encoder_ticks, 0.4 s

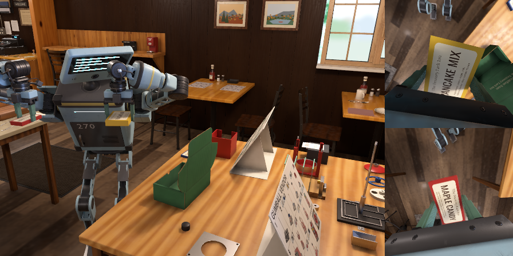R joints 152 40 -85 101 119 -109 84, 450 -193 344, -1 0 -100, 30 95 -1, 57. L joints 153 42 -86 102 119 -108 64, 449 200 343, 0 0 -100, 3 100 0, 94. Torso joints 330. Base. Camera 1733 444 759, -94 5 -34, 5 100 1
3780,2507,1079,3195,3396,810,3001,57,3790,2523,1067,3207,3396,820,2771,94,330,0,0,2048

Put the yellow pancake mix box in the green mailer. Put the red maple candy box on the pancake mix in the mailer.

3780,2507,1079,3194,3397,810,3001,44,3790,2522,1067,3206,3397,820,2771,81,330,22,-11,2131
